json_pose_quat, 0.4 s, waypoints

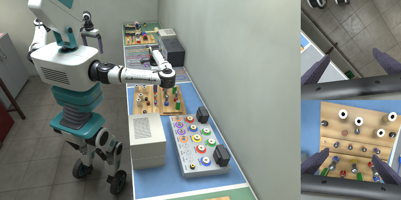R 370 -383 161, 0 0 -100, 91 41 0, 128. L 479 177 283, 0 0 -100, 0 100 0, 128. Base. Camera -626 -763 916, 71 29 -64, 38 -93 -1
{"right": {"position": [0.370, -0.383, 0.161], "rotation": [0.000, -0.541, -0.841, 0.000], "gripper": 0.128}, "left": {"position": [0.479, 0.177, 0.283], "rotation": [0.000, 0.000, 1.000, 0.000], "gripper": 0.128}, "base": [0.000, 0.000, 0.000]}

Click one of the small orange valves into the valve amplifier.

{"right": {"position": [0.367, -0.388, 0.095], "rotation": [-0.001, -0.549, -0.836, -0.001], "gripper": 0.088}}
